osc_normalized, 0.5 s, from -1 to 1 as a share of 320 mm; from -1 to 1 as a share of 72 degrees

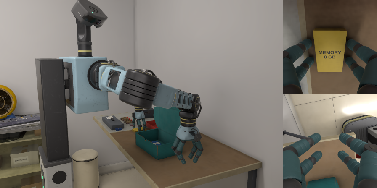R 318 -397 141, 0 0 -100, -97 26 0, 30, tips 19 -23 131, 19 23 131, -19 23 131, -19 -23 131. L 506 335 14, 0 0 -100, -3 -100 0, 58, tips 19 36 131, 19 -38 131, -19 -38 131, -19 38 131. Base. Camera -246 -1048 541, 48 86 -17, 87 -49 -1

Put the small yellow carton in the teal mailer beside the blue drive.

[0.000, 0.000, 0.000, 0.000, 0.000, 0.000, 0.47, 0.000, 0.000, 0.000, 0.000, 0.000, 0.000, 0.000, 0.000, 0.000, 0.000, 0.000, 0.000, 0.000, 0.000, 0.000, 0.000, 0.000, 0.000, 0.41, 0.000, -0.020, 0.000, 0.000, 0.012, 0.000, 0.000, 0.007, 0.002, 0.000, -0.006, 0.001, 0.000, 0.000, 0.000]
